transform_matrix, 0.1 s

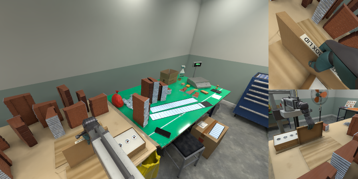R 627 -7 173, -25 4 -97, 97 7 -25, 0, tips 15 41 122, 21 56 121, 4 53 123, -13 50 120, -28 51 106. Base. Camera 19 107 904, 63 -62 -48, -70 -71 0
matrix: -0.060 0.966 -0.252 0.627 0.997 0.072 0.039 -0.007 0.055 -0.249 -0.967 0.173; gripper: 0.000; thumb: 0.015 0.041 0.122; index: 0.021 0.056 0.121; middle: 0.004 0.053 0.123; ring: -0.013 0.050 0.120; little: -0.028 0.051 0.106
base: 0.000 0.000 0.000

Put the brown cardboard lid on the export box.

matrix: -0.060 0.966 -0.252 0.628 0.997 0.072 0.039 -0.007 0.056 -0.249 -0.967 0.187; thumb: 0.016 0.053 0.117; index: 0.021 0.050 0.120; middle: 0.004 0.047 0.121; ring: -0.012 0.047 0.119; little: -0.028 0.050 0.106
